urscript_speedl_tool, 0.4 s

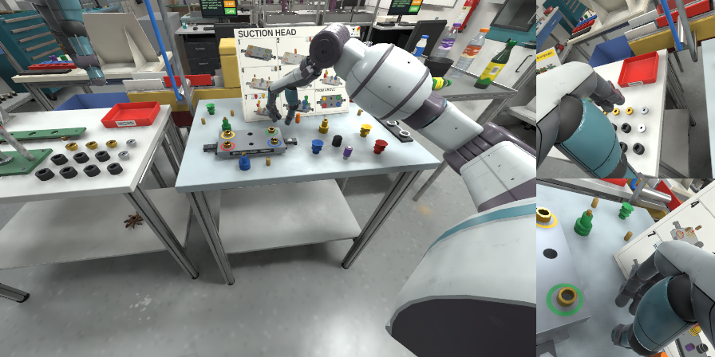R 48 333 633, 0 100 0, -79 0 62, 25, tips 22 35 154, 34 81 155, 9 80 154. L -332 109 409, 0 100 0, 62 0 -78, 119, tips 22 14 152, 30 -130 154, 6 -130 154. Base. Camera 374, 0 71 71, 100 0 0

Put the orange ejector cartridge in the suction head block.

speedl(in_tool([-0.071, -0.025, -0.053, 0.01, 0.01, -0.35]), a=5) # right
rq_move(202) # right
set_thumb([0.000, 0.000, 0.000]) # right
set_index([0.000, 0.000, 0.000]) # right
set_middle([0.000, 0.000, 0.000]) # right
speedl(in_tool([0.000, 0.000, 0.000, 0.00, 0.00, 0.00]), a=5) # left
rq_move(0) # left
set_thumb([0.000, 0.000, 0.000]) # left
set_index([0.000, 0.000, 0.000]) # left
set_middle([0.000, 0.000, 0.000]) # left
set_base([0.000, 0.000, 0.000])
